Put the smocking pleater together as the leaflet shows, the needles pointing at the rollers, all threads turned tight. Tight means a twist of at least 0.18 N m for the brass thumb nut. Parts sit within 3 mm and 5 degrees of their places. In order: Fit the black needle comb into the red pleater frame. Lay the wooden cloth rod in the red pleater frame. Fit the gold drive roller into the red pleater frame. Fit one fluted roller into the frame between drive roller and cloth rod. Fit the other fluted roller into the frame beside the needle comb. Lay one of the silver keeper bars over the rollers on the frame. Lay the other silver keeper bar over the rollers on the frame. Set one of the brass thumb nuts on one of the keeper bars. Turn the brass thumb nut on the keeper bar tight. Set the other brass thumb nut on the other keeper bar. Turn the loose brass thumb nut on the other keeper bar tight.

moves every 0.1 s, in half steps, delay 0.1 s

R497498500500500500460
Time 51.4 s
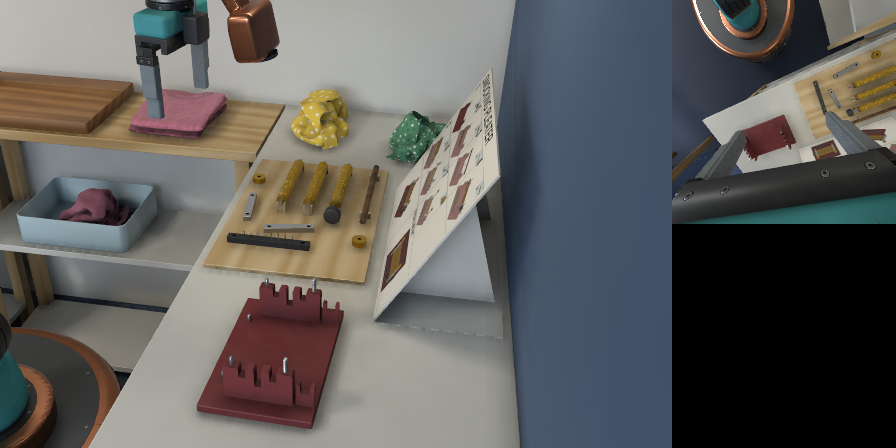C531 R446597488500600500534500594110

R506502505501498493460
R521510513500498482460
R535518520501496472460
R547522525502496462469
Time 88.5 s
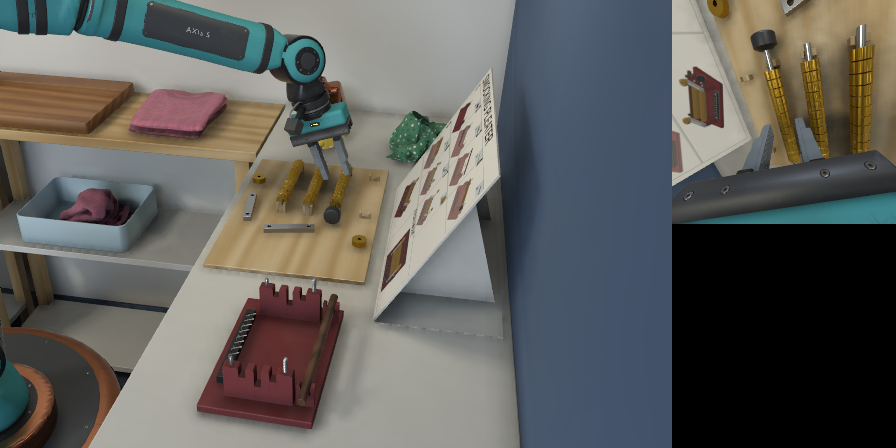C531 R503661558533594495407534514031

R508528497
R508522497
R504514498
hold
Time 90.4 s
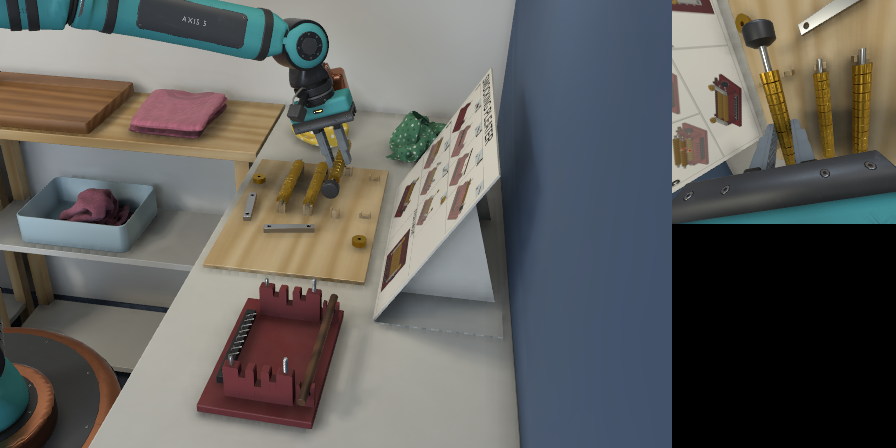C531 R503650552533594495407534514020

R474478378
R475484377498502496500
R475486377
R474484376
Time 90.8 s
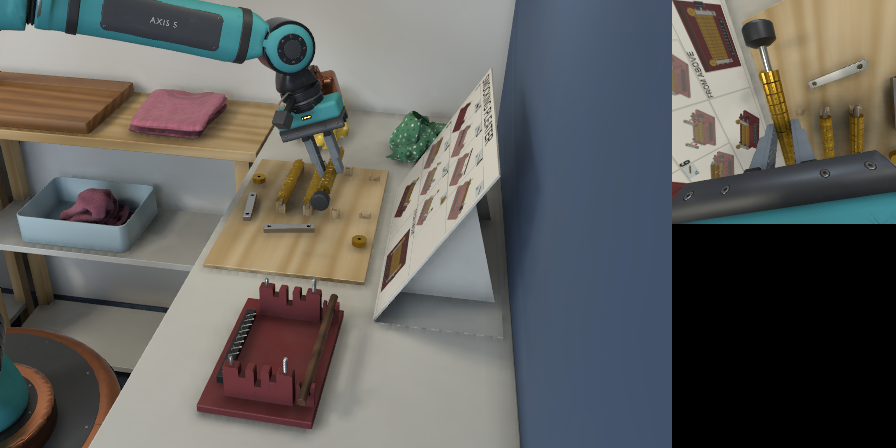C531 R499646530535593495408536515020

R474486376
R474486376497502497500
R475486377498502496500
R475484377
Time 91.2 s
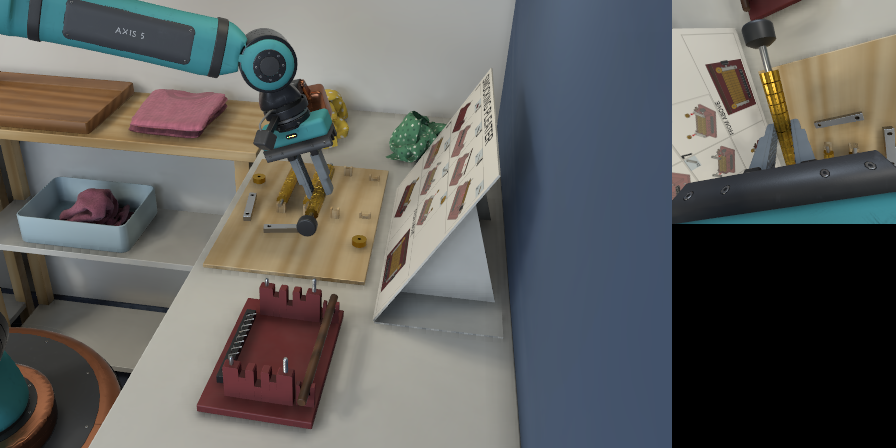C531 R495644508536593495408537515020

R474484376498502496500
R474484376
R474486376
R474486376497500497500
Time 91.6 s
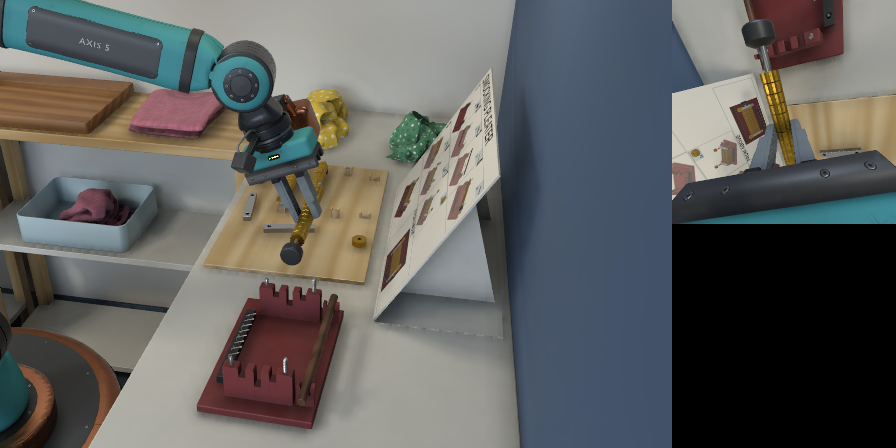C531 R490642486539592494409539516020

R474486376497502497500
R475486377498502496500
R475488377
R477502381
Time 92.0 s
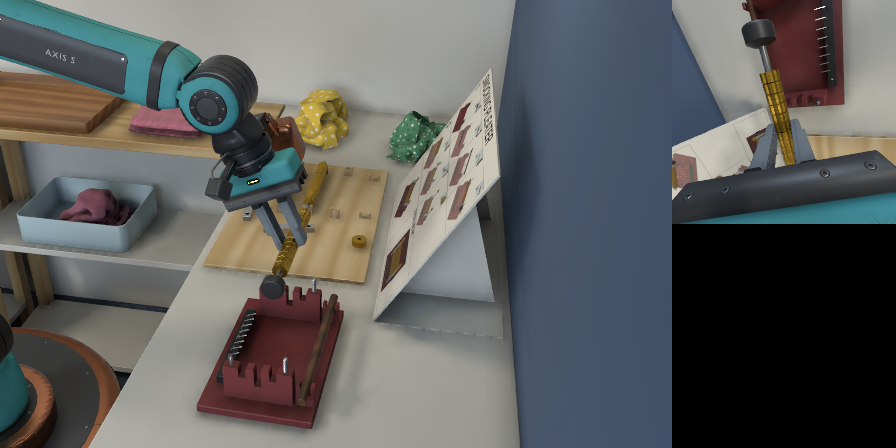C531 R486640463540591494410541516020

R478520392497502497500
R484548422
R489564453
R494564479
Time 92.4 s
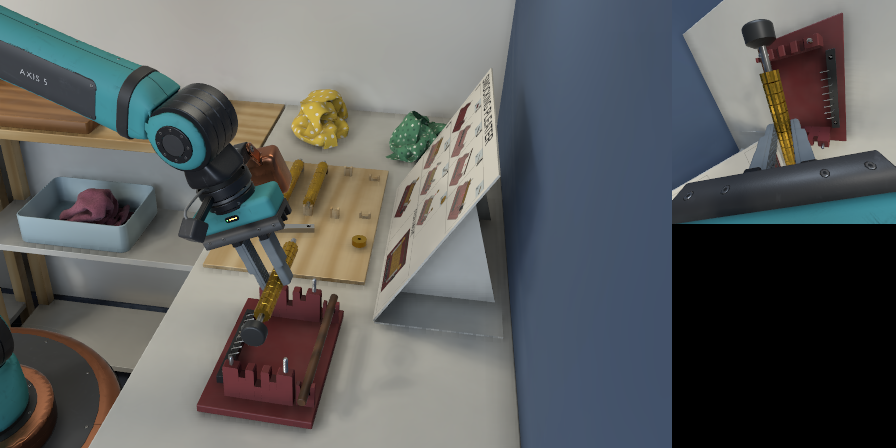C531 R482644444542591493411542516020

R497550495
R497528500
R497512503
hold
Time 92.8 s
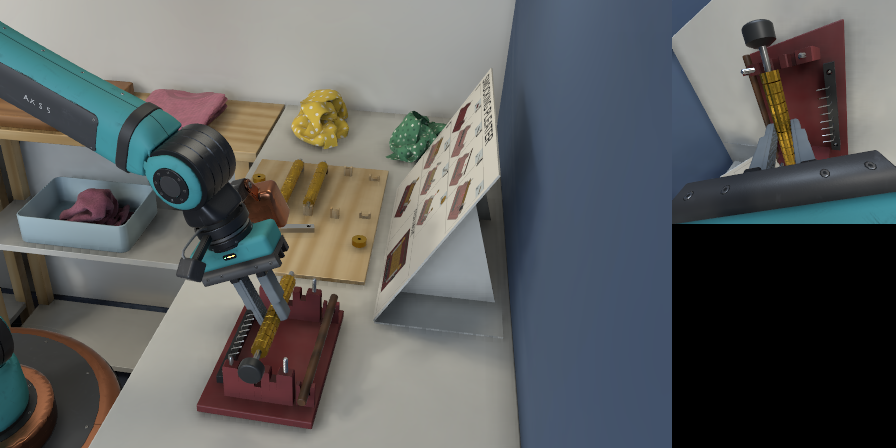C531 R482654441541591493411542516020

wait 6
R499496501
hold
hold
R499498501
R499502501
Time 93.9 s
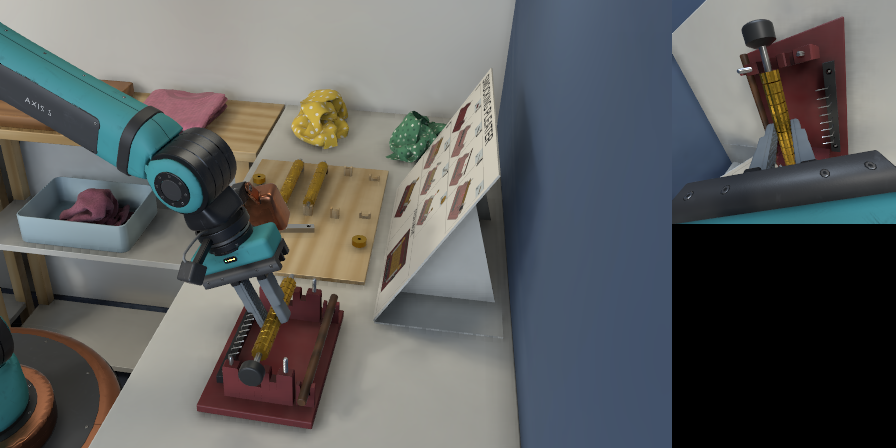C531 R482655442541591493411542516020

R499508501
R497514500
R497518500
R497520500
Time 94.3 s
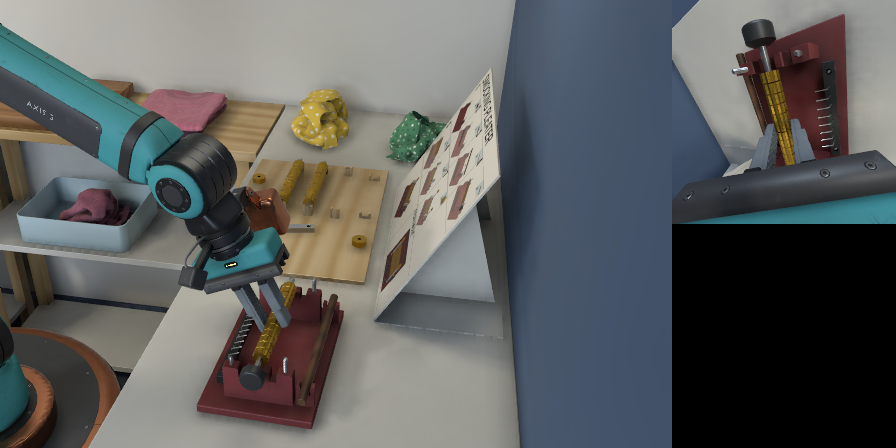C531 R482657442541591493411542516020

R497518500
R497518500
R497518500
R499516501
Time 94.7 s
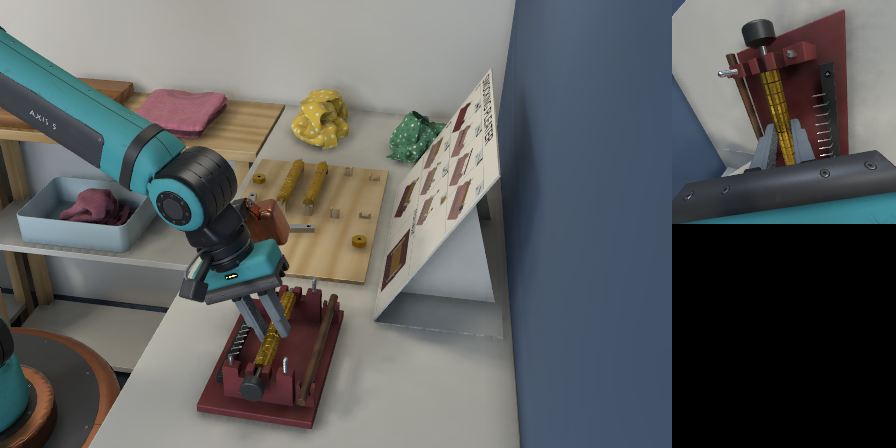C531 R482662442542591493411542516020

R499510501
hold
hold
hold
R497498500500500500510
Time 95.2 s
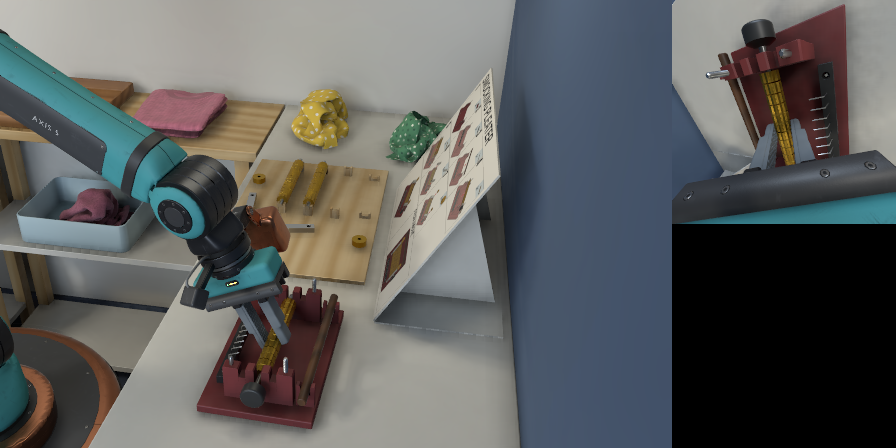C531 R482664442541591493411542516020

R497498500500500500506
hold
hold
hold
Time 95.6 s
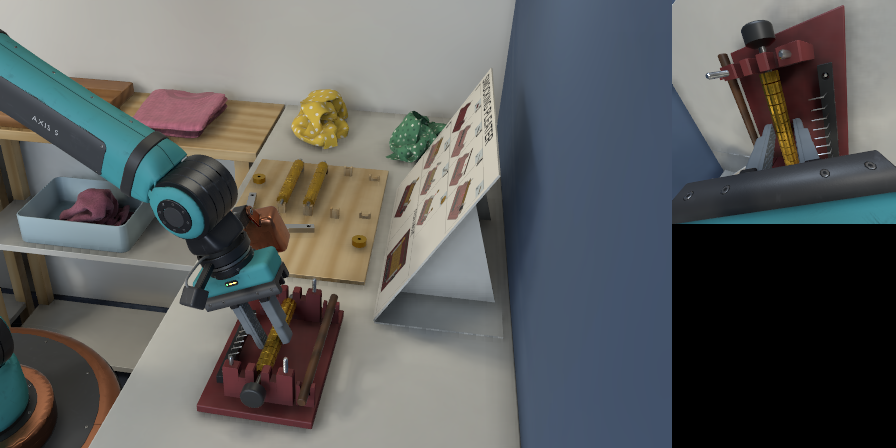C531 R482664442541591493411542516026

hold
hold
hold
R493472502
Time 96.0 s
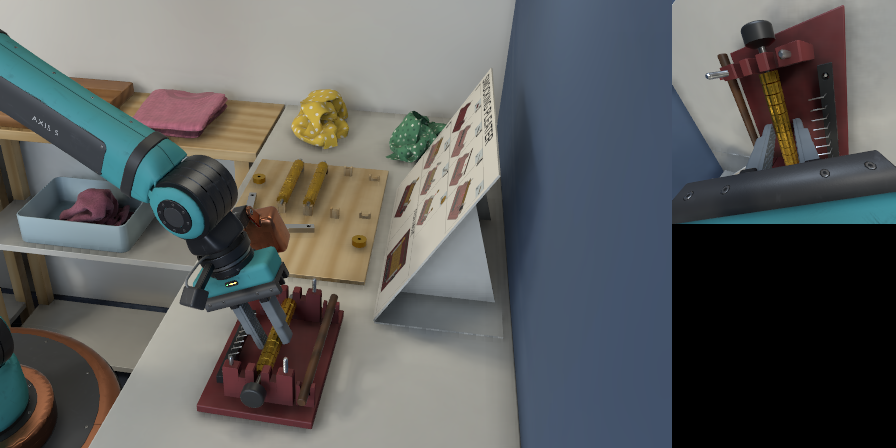C531 R482664442541591493411542516026

R488444505
R488410508
R491398516500500500505
R495410549500498497500
